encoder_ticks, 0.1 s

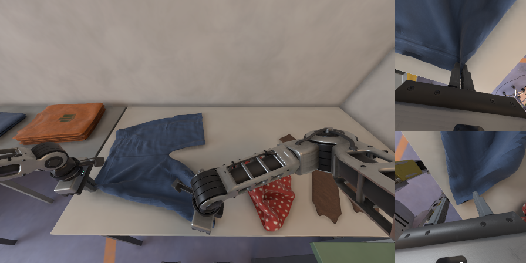R joints 64 19 -104 123 57 -86 34, 229 -23 856, 0 0 -100, 97 -25 0, 57. L joints 86 79 -123 109 75 -56 -46, 324 393 832, 0 0 -100, -99 -15 0, 5. Torso joints 471. Base. Head 0 46. Camera 121 0 1345, 70 0 -72, 0 -100 0
2776,2260,866,3452,2700,1064,2431,57,3024,2951,648,3294,2898,1416,1519,5,471,0,0,2048,2049,2570

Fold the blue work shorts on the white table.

2768,2264,841,3450,2678,1083,2395,57,3024,2951,648,3294,2898,1415,1519,2,471,0,0,2048,2049,2570
